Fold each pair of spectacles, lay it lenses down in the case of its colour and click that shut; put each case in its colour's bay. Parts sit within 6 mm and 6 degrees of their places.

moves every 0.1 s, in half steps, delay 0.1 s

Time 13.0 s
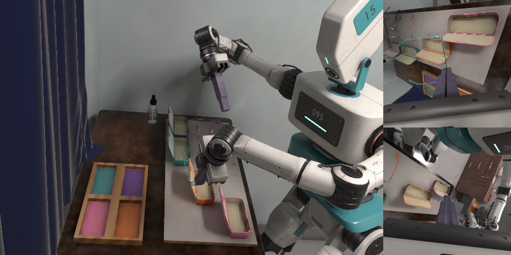C528 R542662578532571437532429437000e556644680 L523694528480582553528557422002e600642458

R517540465 L523490542525484509500
R509522484 L514496526512492505500
hold
hold
L499500498502500499500
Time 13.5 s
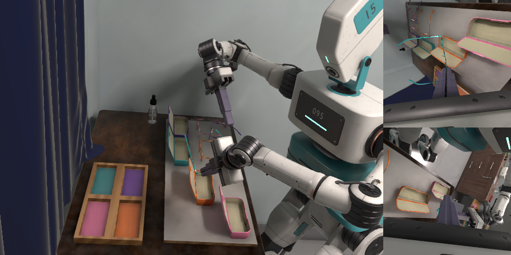C528 R546669572532571437532429437000e555643679 L526692535468571563532570436002e609647449

hold
L500500500
hold
hold
R506526474499500498500
R511550450
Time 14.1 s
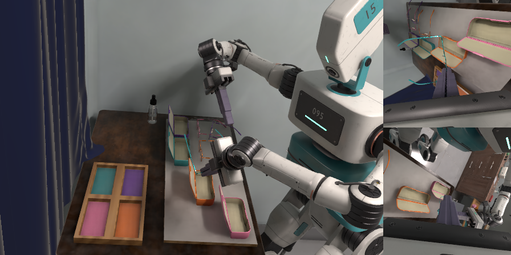C528 R546671569532570436531429437000e554644679 L526692535469571563532571437002e609647449

R509556442499500498500
R500550443
R477538449
R454524454500502500500
R453520455
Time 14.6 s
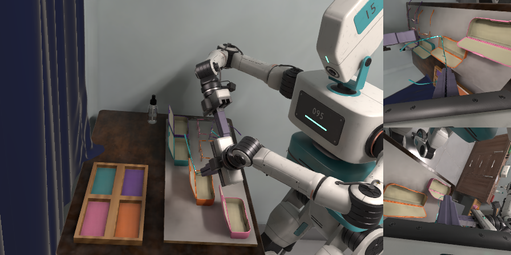C528 R544682556533570436531428437000e546645671 L526692535469571563532571437002e609647449

R459522454
R471524459
R481524465
R485520469
R486516474
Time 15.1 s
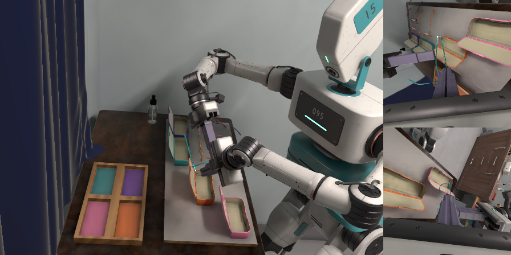C528 R535688545533570436530428437000e537648659 L526692535469571563532571437002e609647449

R489510483
R492500493
R492476507
R489454513e501480506
R475444500e495476491
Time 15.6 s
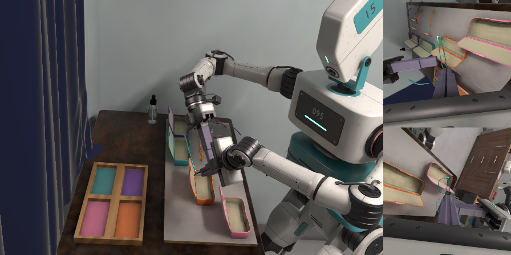C528 R532687542533570436530428437000e535648656 L526692535469571563532571437002e609647449

R458446482e483478468 Le499498498
R438464470
R425482468
R424500473
R431514483
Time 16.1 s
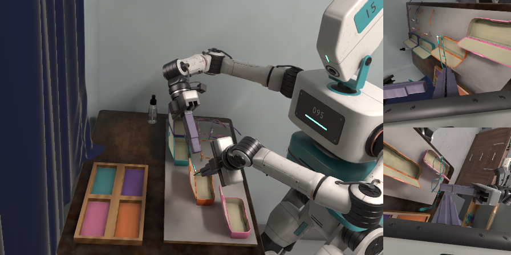C528 R515677536533570437530428437000e529644643 L526692535469571563532571437002e609647449

R452526504
R480532522
R519524531
R551510527e517500552
R566510521e519498551
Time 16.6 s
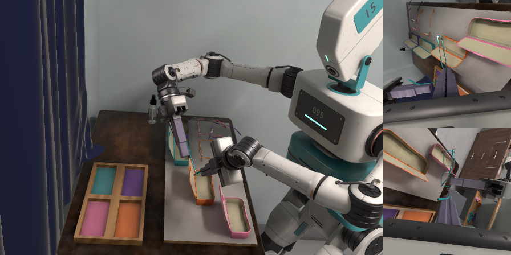C528 R512683540532570436530428437000e530647644 L526692535469571563532571437002e609647449

R568516515e520502544
R562518509
R554518502
R540518498
R528516496
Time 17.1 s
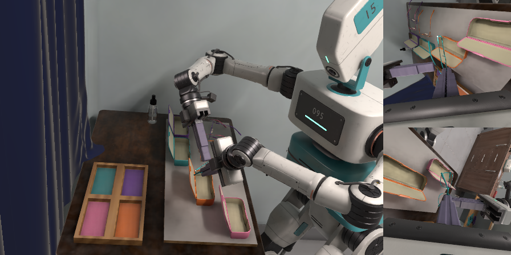C528 R529687543532570436530429437000e535647655 L526692535469571563532571437002e609647449

R514510497
R504506500500500500514
hold
R500502500
hold
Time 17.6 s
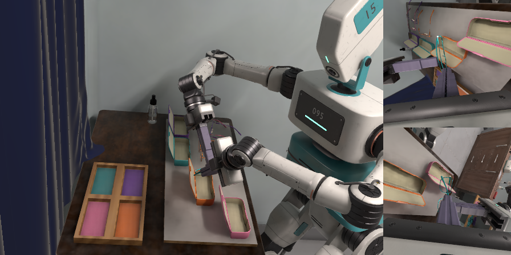C528 R532689542532570436530428437000e535648656 L526692535469571563532571437002e609647449

hold
hold
hold
R503504496
R503508494
R504512491
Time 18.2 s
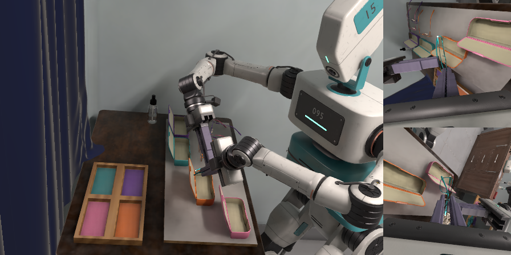C528 R532690542532570436530429437014e535648656 L526692535469571563532571437002e609647449

R503510494
R503506496
hold
hold
R500500500500500500486
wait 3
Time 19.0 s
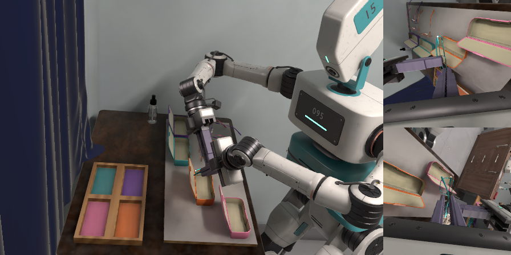C528 R533692541532570436530429437014e535649655 L526692535469571563532571437002e609647449

hold
hold
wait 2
L500498500501500502522
hold
hold
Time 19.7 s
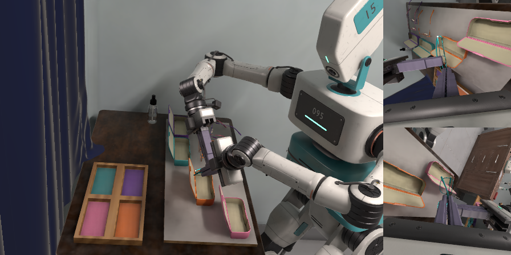C528 R533692541532570436531429437004e535649655 L526692535469571563532571437002e609647449

hold
hold
hold
L504492491
L511478478
R495502516504502498500 L513468470
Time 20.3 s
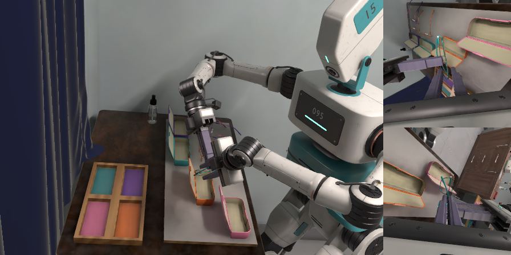C528 R533692541532570436530428437004e535649655 L527691534468570564532571437024e611646448

R487506543511510494500 L515464469
R479508566520522487500 L513472477
R475512582530536479500 L506488490
R472514591541550475500
R471514593551564472500e522470527
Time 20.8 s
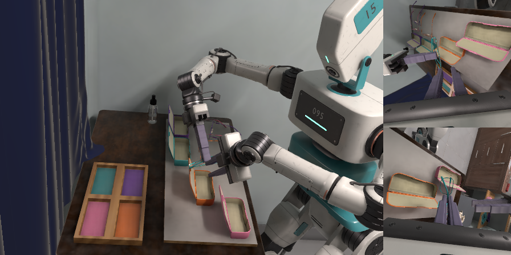C528 R528694554529576442512437424004e539647662 L530684528468570563531571437024e615644445

R471516593554574473500 L500500500
R470514594553580476500
R471514596550584479500
R469514597548586487500
R471514596545586494500
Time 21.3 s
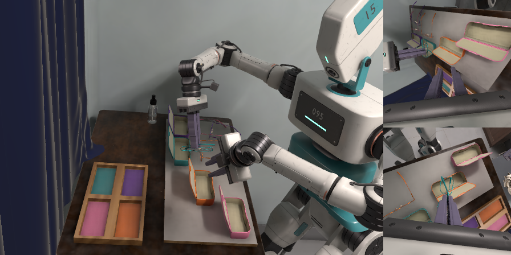C528 R519698583514594470434486426004e545641670 L530684528468570564531571437024e615645445

R471512596540588498500
R470512594535580501500
R470518592527564503500
R474532581519546506500e524504523
R479552566512528505500
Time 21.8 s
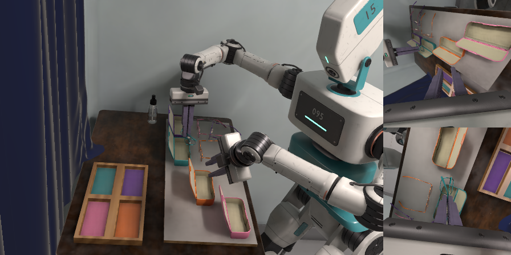C528 R511701607502600494402501483004e549642674 L530684528468570564531571437024e615645445

R486562544506514503500
R494564522
R498546505
R501520502
hold
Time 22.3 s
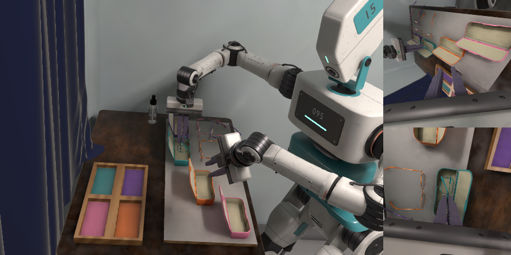C528 R508717617499600500400499497004e553645678 L530684528468570564532571437024e615644445

hold
hold
R502514499501500497500
R502530499503500496500
R500536500
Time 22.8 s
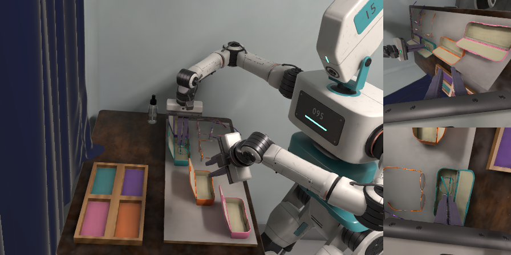C528 R508719617500600501400501497004e553645678 L530684528468570563531571437024e615644445

R499534498
R500526500
R502518499
R500508500
R500502500500500500510
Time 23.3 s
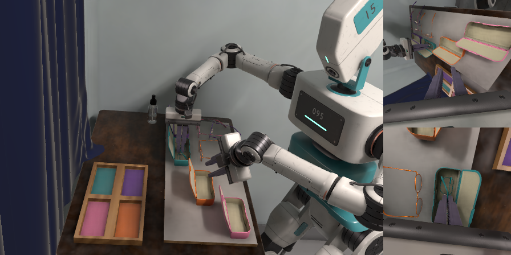C528 R508726617501600501400501497004e551646676 L530684528468570563531571437024e615644445

R500502500500500500509
hold
hold
hold
hold
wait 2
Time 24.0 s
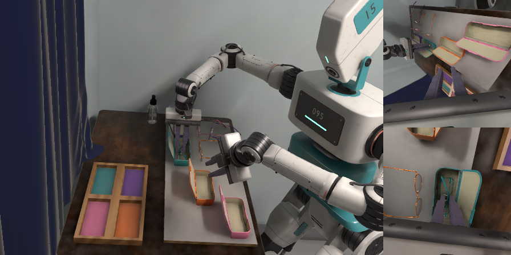C528 R508726617501600501400501496013e551646677 L530684528468570563532571437024e615644445

R500496500
R500478500
R500456500
R501436497
R500424496498498501500
R489422497
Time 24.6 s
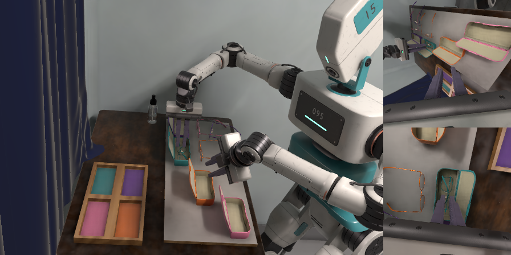C528 R508715617500600501400500496013e552645677 L530684528468570564531571437024e615644445

R474430498500500500487e490480490
R449454498e476476477 L500500500
R428480498e465484465
R428506498
R443522497
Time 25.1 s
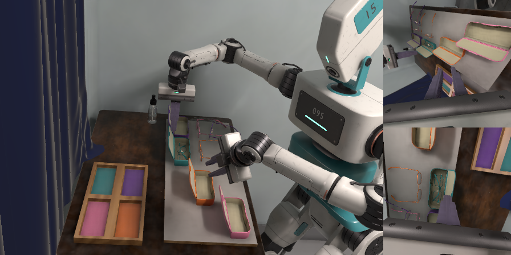C528 R496702616501600500400501496000e545640670 L530684528468570563532571437024e615644445

R470534499
R491540500
R498528501
hold
hold
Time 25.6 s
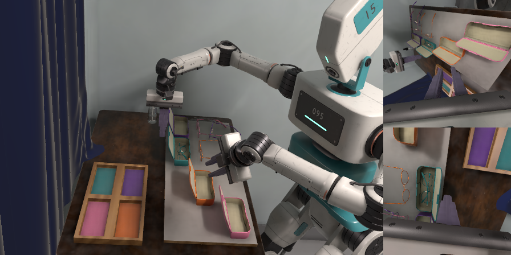C528 R490710616500600500400500496000e543642668 L530684528468570563532571437024e615644445

hold
R528498501
R558498502
R568502504
R565508503
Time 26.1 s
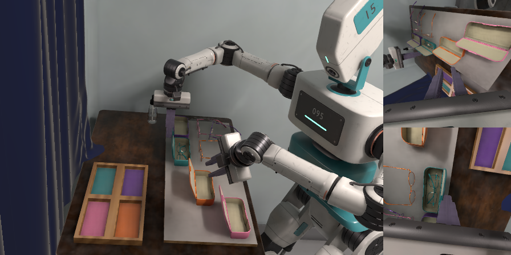C528 R500710616499600500400499496000e549643674 L530684528468570564531571437024e615644445

R559516504
R552524503
R541528500
R530530500
R519526501
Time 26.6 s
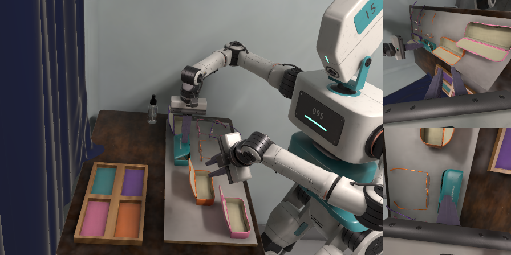C528 R512715617500600500400500496000e554645679 L530684528468570564532571437024e615644445

R510520501
R504516500
R502512499
R500508500
R500508500
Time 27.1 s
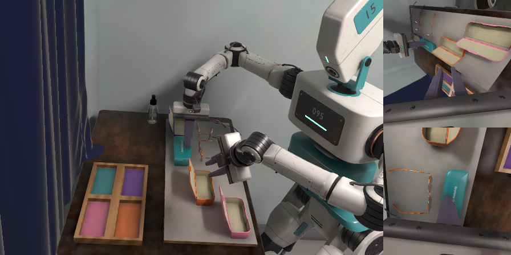C528 R514720617500600500400500496000e555646680 L530684528468570564531571437024e615644445

hold
R500502500
R500488500
R500474500
R500478500
hold
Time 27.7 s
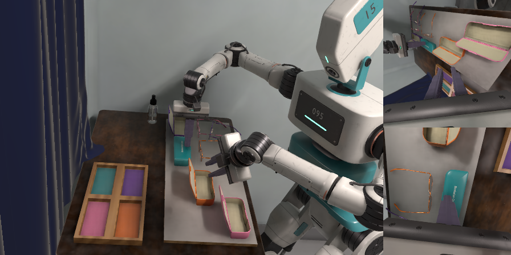C528 R514717617500600500400500496000e555646680 L530684528468570564532571437024e615644445

hold
hold
R508494527500498500524 L507482484500496500476
R519486560 L513464465499492498500
R529480587498496501500 L520446450497484499500
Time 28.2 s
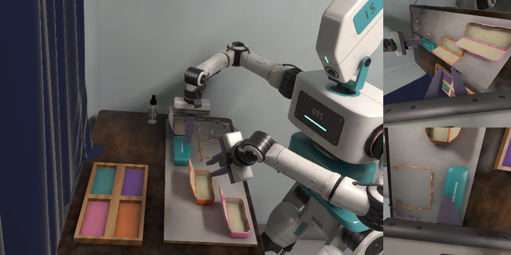C528 R516716621500600500400500495000e557646681 L531681525467571563533571438024e616644445

R534478603 L526436440498480501500
R537480610500498500500e602522540 L529428432500478500500
R534486603500498500500e594526530 L528428430501476497500
R526504577502498499500 L524430432500476500500
R517520552502498499500 L523438437500478500500
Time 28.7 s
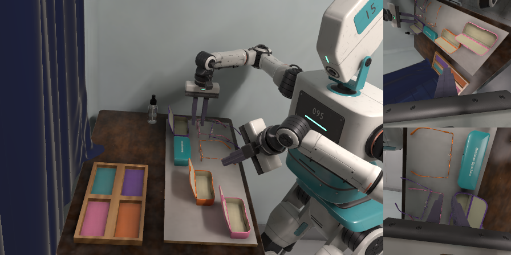C528 R524711649499600498400499493024e583651694 L538663508455571554545570445000e631636438

R507516526 L519450448502484499500
L515462465500490500500
L506480483500494500500
hold
L500500500
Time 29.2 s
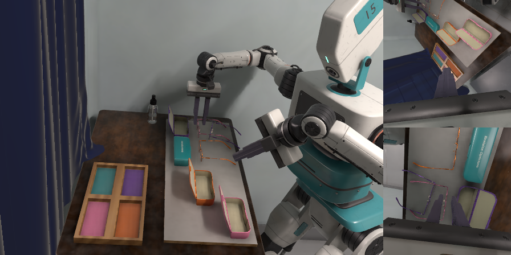C528 R526714653499600499400499492024e589652695 L542652498448571549551571452000e641632436

hold
R500502500
R500512500502500499500
R501524502
R501526502502500499500
R500522500
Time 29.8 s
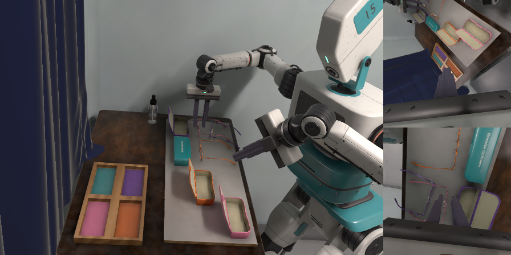C528 R526718654500600500400500492024e589651695 L542652498448571549551571452000e641632436

R500518500
R500514500
hold
R500500500500500500476
hold
hold
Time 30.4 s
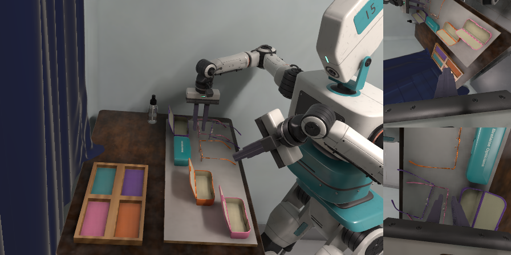C528 R526721654500600501400500492024e589651695 L542652498449571549551571451000e641632436

hold
hold
hold
R500498500
R500482500
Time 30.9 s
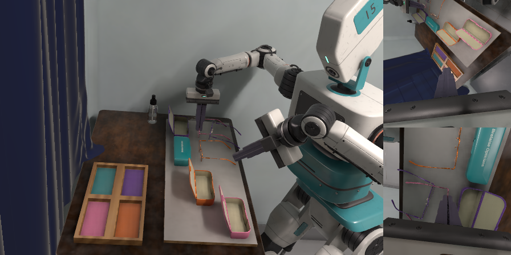C528 R526721654500600501400500492002e589651695 L542652498449571549551571451000e641632436

R499464498
R499454485e490506499
R498454467501502497500
R498462435501506493500
R497470403500510488500
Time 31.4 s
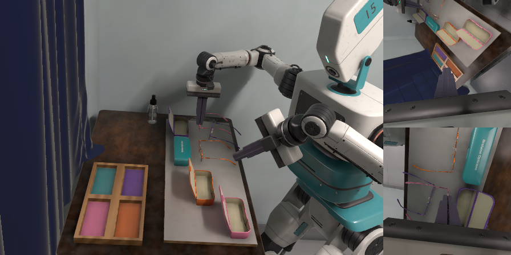C528 R526710648501600501400501493002e582650693 L542652498448571549551571451000e641632436

R498478389500518484500
R498482385498524480500
R499484382495526475500
R501482381494528473500
R501482381493530474500e421478431
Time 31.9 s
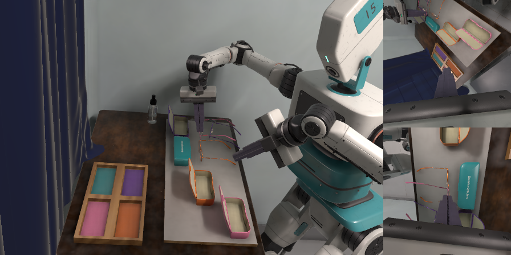C528 R526705620518598499402518510002e558644682 L542652498448571548551571451000e641632436

R500482379492532473500
R499480377490532474500
R499482377488530475500
R497482378487530475500
R494480378485532476500 L496504502
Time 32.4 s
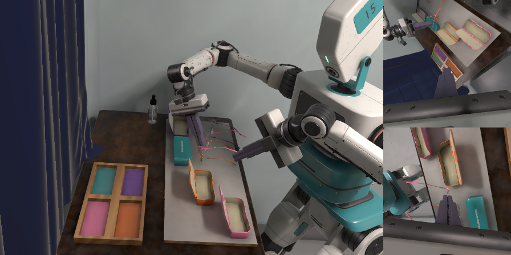C528 R526699583543589482419546537002e536641657 L542652498448571548551571451000e641632436

R493480376483532477500e473500446 L486518512
R493480376481532478500 L475536525
R492480381483528482500 L465552535e466502509
R492482390486522487500 L459560541e460506511
R492486411489516492500 L463550536
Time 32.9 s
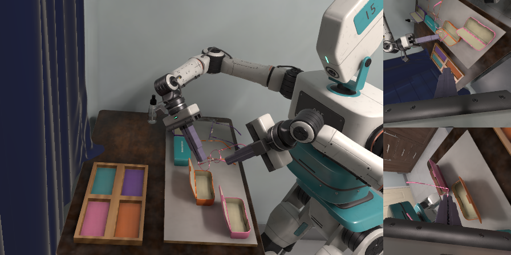C528 R526694549552575458443567548002e529642640 L536661504449571549551571451000e633634438

R492490436491510496500 L472540527
R494494469495506498500 L484520513
R498498492
hold
hold
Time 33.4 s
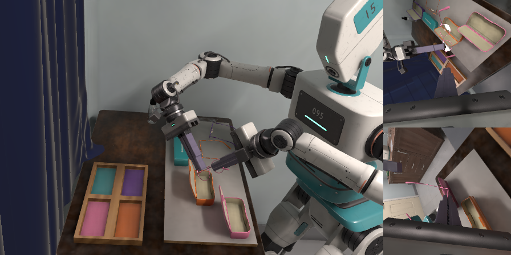C528 R525692537551571451449571549002e527643635 L530668509449571549551571451000e629635439

L500500500
hold
L491512512498500501500
L475532530495500503500
L468548545
L472552552498500501500
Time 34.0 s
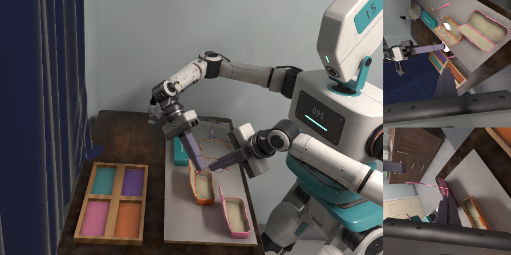C528 R525692537551571451449571549002e527643636 L528672512448571547551570450000e626636440

L490544553
L517528557
L530522559e489488509
L527522558
L517524552
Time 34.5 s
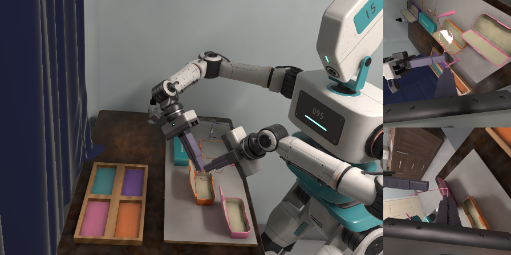C528 R525692537551571451449571549002e527643636 L528682527448571547550570450000e618636444

L508526544
L504524537
L506520531
L506514524
L505506513
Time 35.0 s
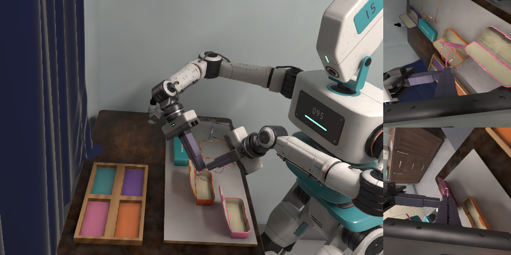C528 R525692537551571451449571549002e527643636 L531689540448571547550570450000e611637448

L506488503
R499500498 L511464494
L519448501
L529444520
L541454541
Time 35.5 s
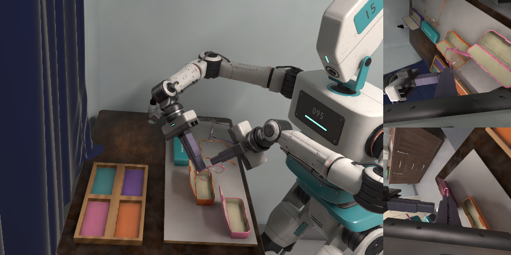C528 R525692537551571451449571549002e527643636 L534683540448571547550570450000e613634448

L553474555e489464517
L560494556e487470518
L563508548
L553520526
L538530498
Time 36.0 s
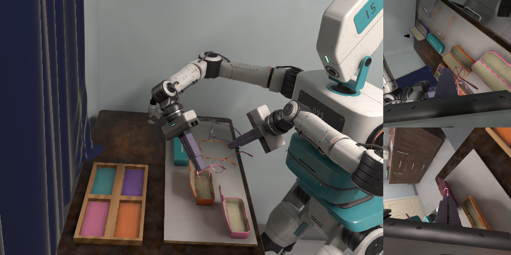C528 R525692537551571451449571549002e527643635 L548677554447571547550570450000e610626452

L511528474
L475516459
L450510455
L441512459e509514491
L443516467e499512498
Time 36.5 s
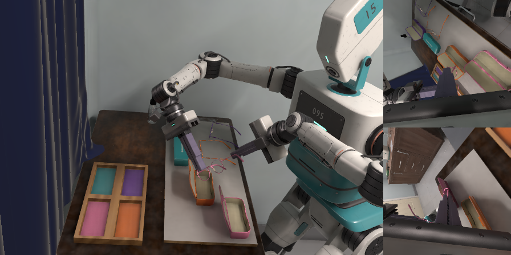C528 R525692537551571451449571549002e527643636 L547683547448571547550570450000e615631447

L447520474e494512501
L456518483
L467516491
L480512497
L490508499
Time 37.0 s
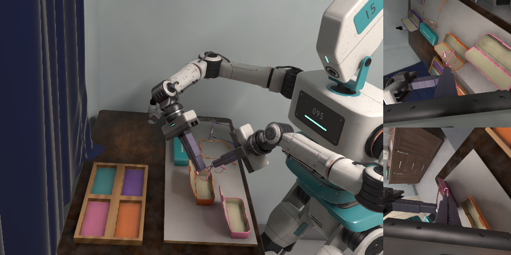C528 R525692537551571451449571549002e527643636 L534688540448571547550570449000e612635448

L497502499500500500514
hold
hold
hold
L500502500
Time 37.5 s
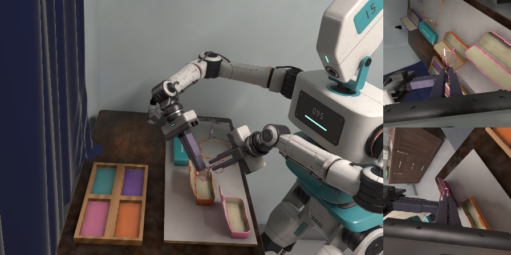C528 R525692537551571451449571549002e527643636 L533688540448571547550570450014e612635448

hold
L498502501
L496506505
L494510506
L494512506
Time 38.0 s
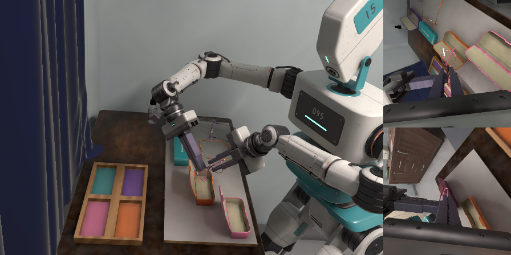C528 R525692537551571451449571549002e527643636 L532690541448571547550570449014e611636449

L496508505
hold
hold
L500500500501500502486
hold
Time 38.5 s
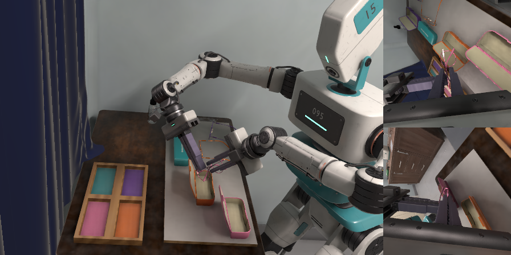C528 R525692537551571451449571549002e527643636 L531691542448571547550570450014e611637449

hold
hold
hold
hold
hold
